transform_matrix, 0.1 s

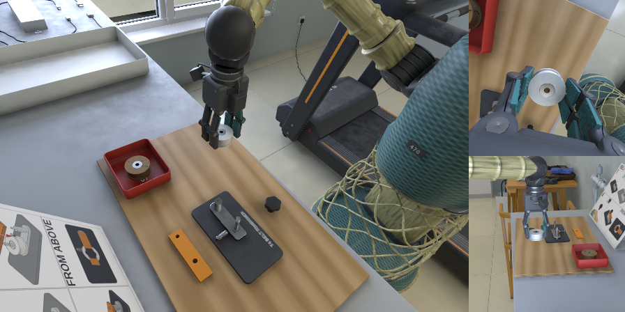R 757 -170 952, 0 0 -100, -97 -24 0, 53. Camera 980 260 1397, -36 -58 -73, -90 43 10
matrix: 0.243 -0.970 0.001 0.757 -0.970 -0.243 0.000 -0.170 0.000 -0.001 -1.000 0.952; gripper: 0.053

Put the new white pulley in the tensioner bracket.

matrix: 0.242 -0.970 0.001 0.770 -0.970 -0.242 -0.005 -0.124 0.005 0.000 -1.000 0.966; gripper: 0.043
